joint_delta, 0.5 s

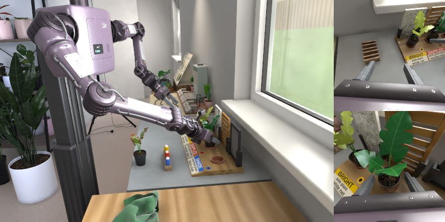R joints 40 12 -70 55 -20 -1 -143, 582 101 61, 41 70 -59, 86 -50 0, 78. L joints 15 96 -89 128 34 -27 -108, 348 357 157, 72 -1 -69, -1 -100 0, 76. Torso joints 940. Base. Camera 700 -906 522, -29 91 -30, 96 29 -5

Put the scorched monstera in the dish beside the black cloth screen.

R476578509615500466517500 L500500500501502499498500
